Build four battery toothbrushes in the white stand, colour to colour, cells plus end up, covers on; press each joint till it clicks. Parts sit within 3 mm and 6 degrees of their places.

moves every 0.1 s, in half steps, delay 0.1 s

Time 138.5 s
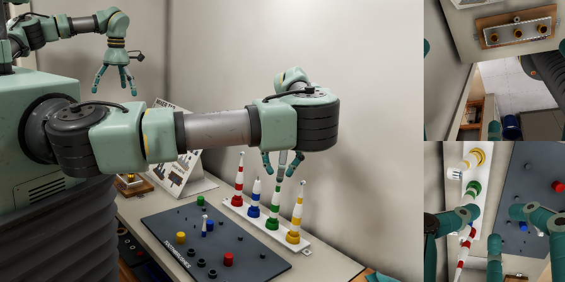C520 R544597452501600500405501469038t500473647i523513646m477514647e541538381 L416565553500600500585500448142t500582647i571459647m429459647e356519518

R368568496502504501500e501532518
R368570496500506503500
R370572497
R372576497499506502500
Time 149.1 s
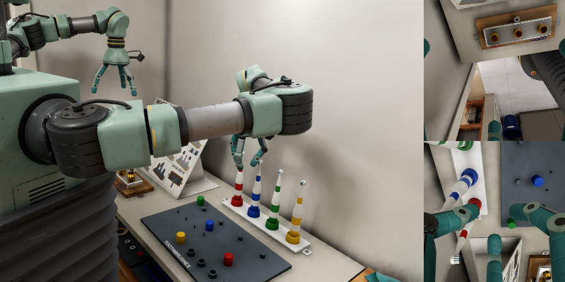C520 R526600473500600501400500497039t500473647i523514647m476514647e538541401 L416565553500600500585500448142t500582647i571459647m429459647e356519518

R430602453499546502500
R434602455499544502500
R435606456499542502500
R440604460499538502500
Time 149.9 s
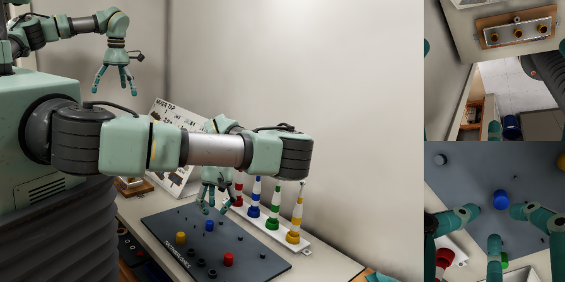C520 R508632461500600500407500538039t500473647i523514647m476514647e538561398 L416565553500600500585500448142t500582647i571459647m429459647e356519518

hold
hold
hold
hold
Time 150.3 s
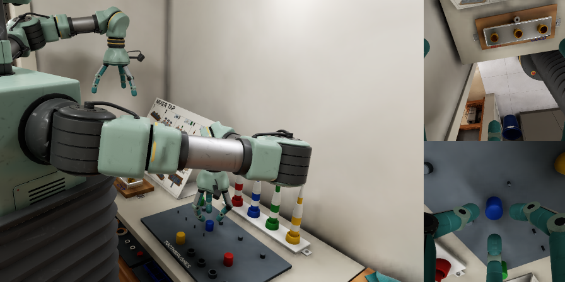C520 R507634460500600500408500539039t500473647i523514647m476514647e538562398 L416565553500600500585500448142t500582647i571459647m429459647e356519518

hold
hold
R500498500
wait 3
R498528499t500504500i496498500m504498500
R498554499t500509500i493496500m507496500
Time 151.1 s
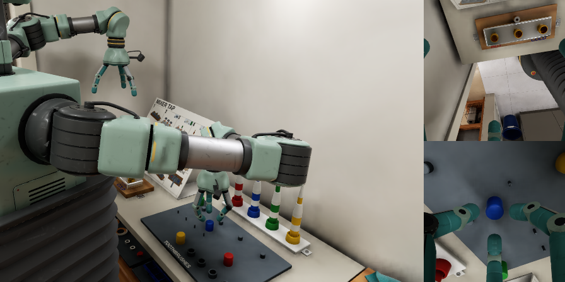C520 R507635461500600500408500539038t500473646i523513647m477514647e538563398 L416565553500600500585500448142t500582647i571459647m429459647e356519518

R500556497t500504499i495497498m505497498
R500538497t500502500i498498500m502498500
Rt500504500i496497500m504497500
Rt500504501i498498501m502498501
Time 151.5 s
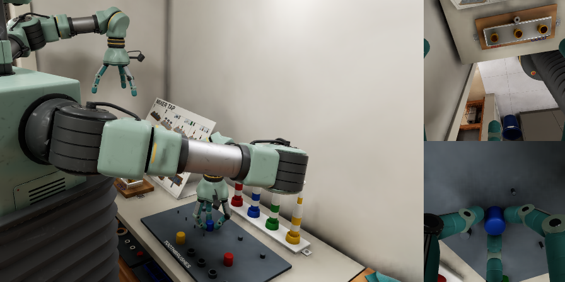C520 R507642460500600500408500539026t500479646i518510646m482510646e537567398 L416565553500600500585500448142t500582647i571459647m429459647e356519518

R498500499t500504500i496498500m504498500
Rt500502499i496498498m504498498
Rt500506496i491495495m509495495
R498494499t500510495i487492493m513493493
R498472499i487493493
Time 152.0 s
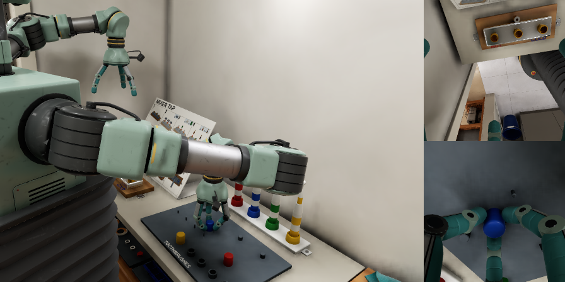C520 R507643460500600500408500539020t500482646i515509646m484509646e537567398 L416565553500600500585500448142t500582647i571459647m429459647e356519518

R500446500t500509496
R509416504
R522396511500502500500
R538386523e506426509
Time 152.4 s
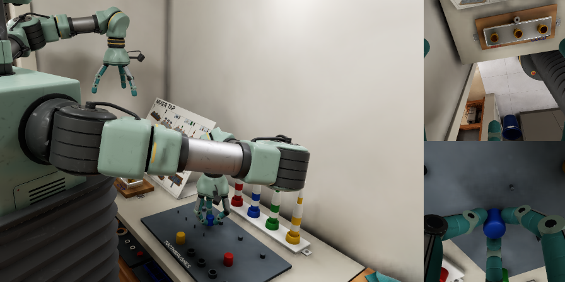C520 R508634461500600500408500539019t500483646i515508646m484509646e538562398 L416565553500600500585500448142t500582647i571459647m429459647e356519518

R549384532e502428514
R558386539e500428517
R564390541
R568392543
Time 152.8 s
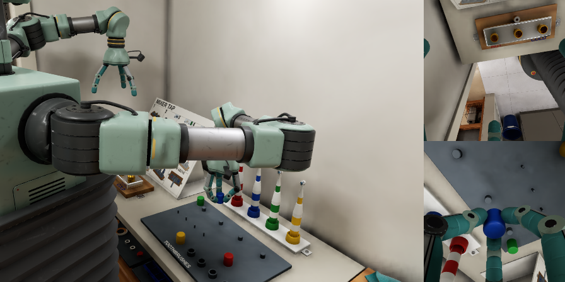C520 R516617466500600500408500540019t500483646i515508646m484509646e539550399 L416565553500600500585500448142t500582647i571459647m429459647e356519518

R569396544
R572398547
R576402549
R580406553
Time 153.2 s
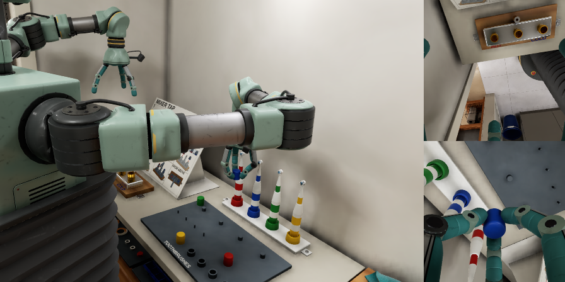C520 R527601473500600500408500540019t500483646i515508646m484509646e537540404 L416565553500600500585500448142t500582647i571459647m429459647e356519518

R582418554
R571450546
R555482536
R534502521
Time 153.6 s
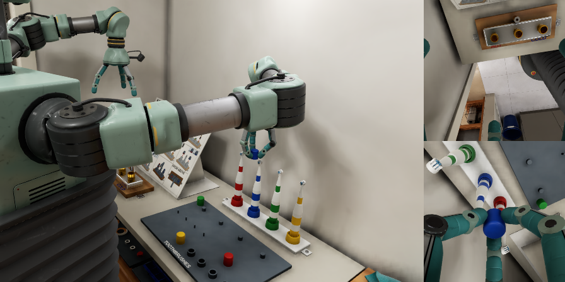C520 R540590481499600500408499540019t500483646i515508646m484509646e533534411 L416565553500600500585500448142t500582647i571459647m429459647e356519518

hold
hold
hold
hold
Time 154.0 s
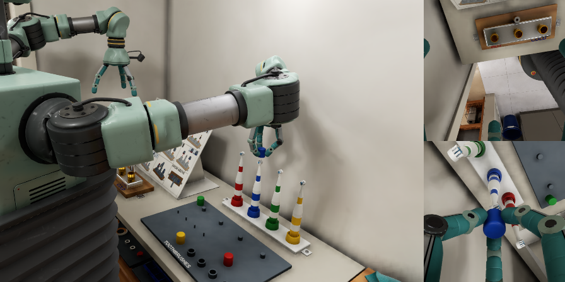C520 R543591483500600500408500540019t500483646i515508646m484509646e533535413 L416565553500600500585500448142t500582647i571459647m429459647e356519518

R498502496502500501500t500512494i483491490m517491490
R498506496503500502500t500523486i470483477m530483477
R498516496t500534476i460477460m541477460
R498524496503500502500t500534476i460477460m541477460
R498530496t500533476i460478460m541478460
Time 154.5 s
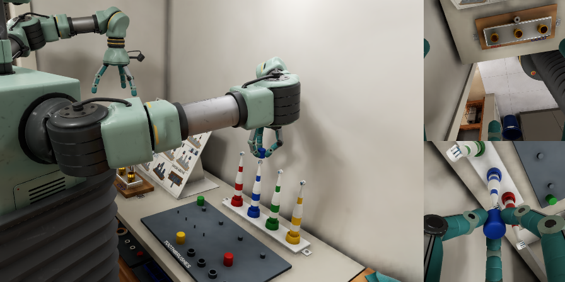C520 R543592483499600501408498540017t500484645i515508645m485508645e534537412 L416565553500600500585500448142t500582647i571459647m429459647e356519518

R500532497
R498532499t500532477
R498532499
R497530498
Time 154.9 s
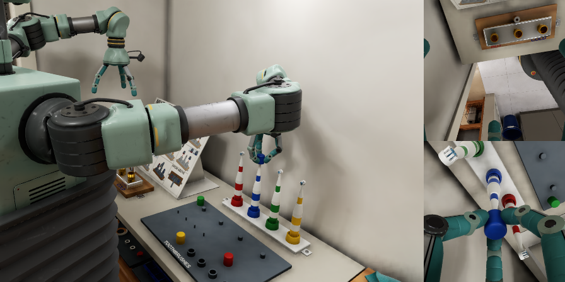C520 R543598483498600502408498540017t500485644i515508645m485508645e534540412 L416565553500600500585500448142t500582647i571459647m429459647e356519518

R497530498
R497530498
R498534496
R501538496
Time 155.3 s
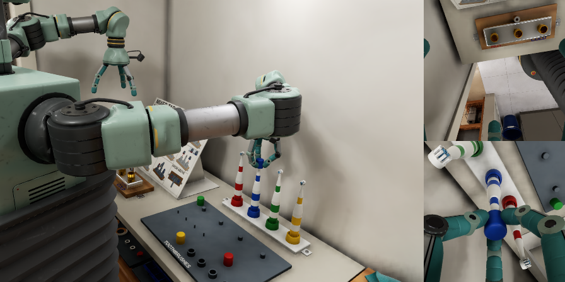C520 R543601483498600503408497540016t500485644i514508644m485508645e534542411 L416565553500600500585500448142t500582647i571459647m429459647e356519518

R502540497
R502540497
R504538495
R502522494
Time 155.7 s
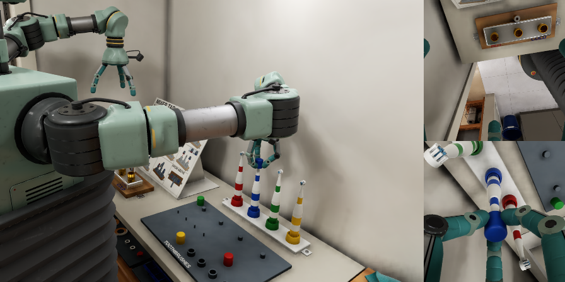C520 R543601484499600504408497540016t500486643i514508644m485509645e534542412 L415565553500600500585500448142t500582647i571459647m429459647e356519518

R503506492
R503494492
R502488494
R499484494
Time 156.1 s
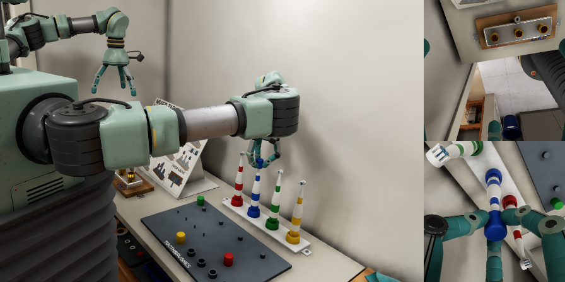C520 R543600484498600502408497540016t500485644i514508644m485508645e534541412 L416566554500600500585500448142t500582647i571459647m429459647e356519518

R496484495
hold
hold
hold
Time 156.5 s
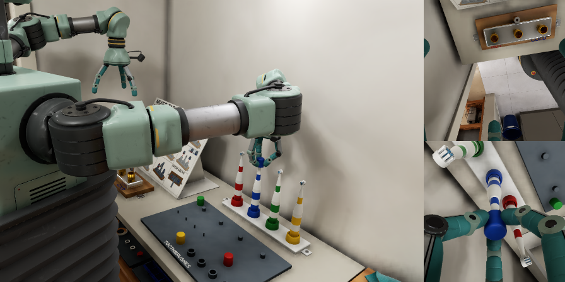C520 R543599483498600502408498540016t500485644i514508644m485508645e534540411 L416565553500600500585500448142t500582647i571459647m429459647e356519518

hold
hold
R500504497t500518490i476486484m524486484
R501510496502500501500t500499500i499500500m501500500
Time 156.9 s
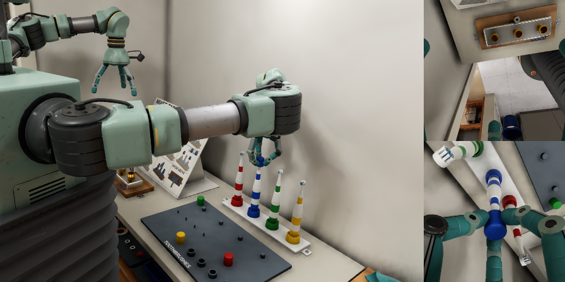C520 R543599483498600502408498540017t500485644i514508645m485508645e534540412 L416565553500600500585500448142t500582647i571459647m429459647e356519518

R501510496t500499500i501500500m499501500
Rt500498500i502501500m498501500
Rt500497499i502501499m498501499
R498496499t500493500i506503500m494504500
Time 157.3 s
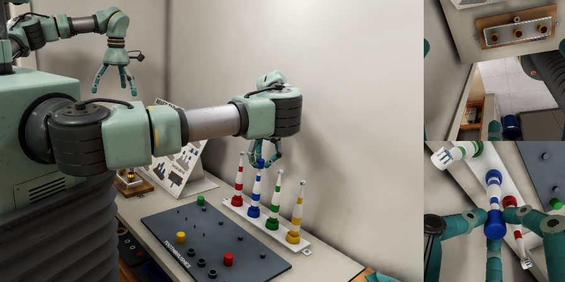C520 R544600483498600503408497540023t500482644i517510645m482510646e534541411 L416565553500600500585500448142t500582647i571459647m429459647e356519518

R498472499t500490502i508505501m493505501
R494446495t500493502
R479432484t500496502i504502501m497502501
R458442469t500498501
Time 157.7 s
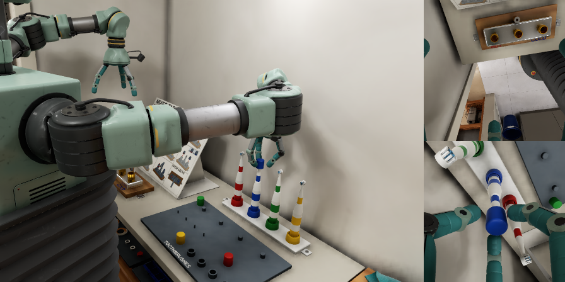C520 R543596483498600503408497540039t500473646i524514646m476514646e534538410 L416565553500600500585500448142t500582647i571459647m429459647e356519518

R434480451
R415522436498500499500
R403556427
R398572423
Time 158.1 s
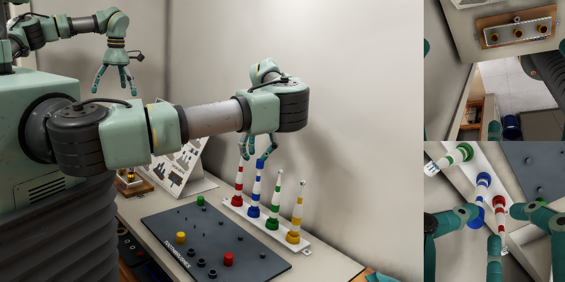C520 R533594476498600502408498540040t500472647i524514646m475514647e537539402 L416565553500600500585500448142t500582647i571459647m429459647e356519518

R397576425
R397578425
R397580425498500499500
R397580425
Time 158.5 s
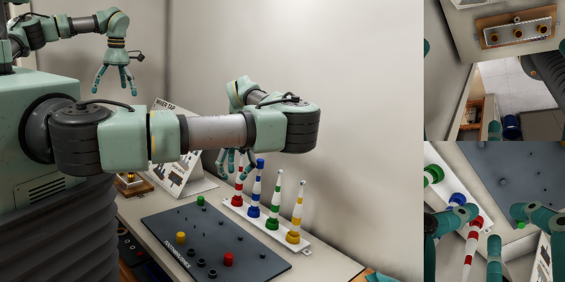C520 R517606465499600502408498540040t500472647i524514646m475514647e540547396 L416565553500600500585500448142t500582647i571459647m429459647e356519518

R397582425
R398584426497500500500
R401586425
R404584428
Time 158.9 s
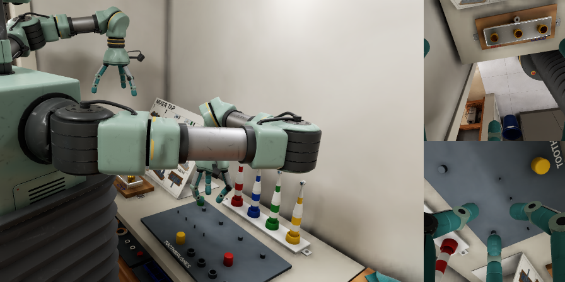C520 R501620453500600501408500540040t500472647i524514646m475514647e540556394 L416565553500600500585500448142t500582647i571459647m429459647e356519518

R417576437
R433564452
R457542470
R478522483
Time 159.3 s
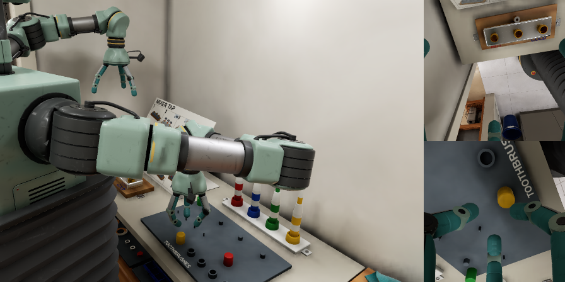C520 R488633444500600500408500540040t500472647i524514646m475514647e538565396 L416565553500600500585500448142t500582647i571459647m429459647e356519518

hold
hold
hold
hold
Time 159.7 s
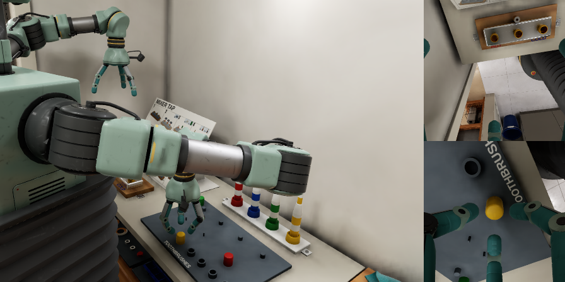C520 R487634443500600500408499540040t500472647i524514646m475514647e538566396 L416565553500600500585500448142t500582647i571459647m429459647e356519518

R498528499t500509500i494497500m507496500e495512506
R498554499t500511500i490495500m510494500
R498556499t500506500i495497500m505497500
R498538499t500504498i494497498m506497497
Rt500503500i498499500m503498500
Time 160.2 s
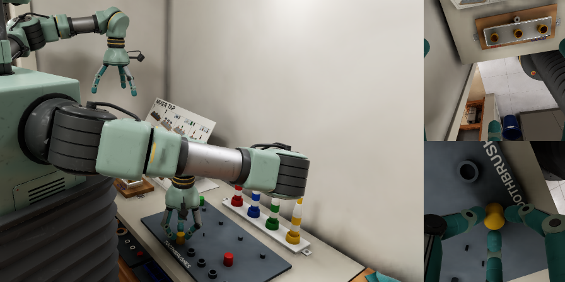C520 R487642443499600500408499540024t500480646i517510646m483510646e537570396 L416565553500600500585500448142t500582647i571459647m429459647e356519518

Rt500503499i497498499m504498499
Rt500507498i493496497m508495497
Rt500510495i487492493m513492493
hold
